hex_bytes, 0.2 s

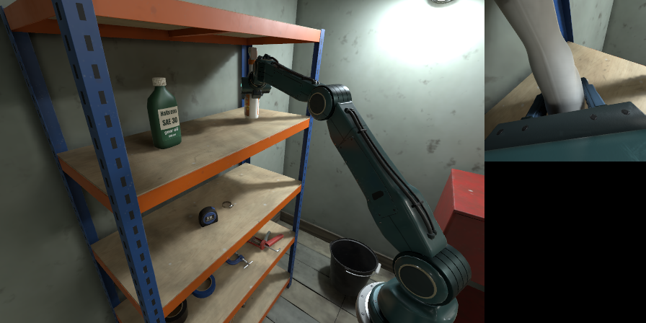R 38 148 983, -13 52 84, 99 -1 15, 56. Camera 602, 0 42 91, 100 0 0

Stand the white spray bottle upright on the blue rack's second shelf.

7E377B87C81F80A7F5939
